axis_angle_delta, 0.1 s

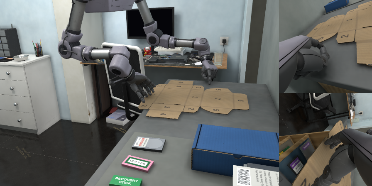R 272 -168 862, 56 6 -82, -25 96 -10, 96, tips 15 -12 123, 26 106 124, 5 106 125, -16 106 122, -40 102 103. L 473 222 838, -5 -33 -94, -68 71 -21, 0, tips 33 -78 95, 26 -110 121, 5 -40 64, -11 -38 59, -27 -36 54. Base. Camera 774 -1171 1297, -44 83 -34, 89 46 -5

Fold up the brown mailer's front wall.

right position: 0.0 0.0 -0.7; rotation: -0.96 -0.23 -0.15 0.2; thumb: 0.0 0.0 0.0; index: 0.0 0.0 0.0; ring: 0.0 0.0 0.0
left position: 0.0 0.0 0.0; thumb: 0.0 0.0 0.0; index: 0.0 0.0 0.0; middle: 0.0 0.0 0.0; ring: 0.0 0.0 0.0; little: 0.0 0.0 0.0
base: 0.0 0.0 0.0
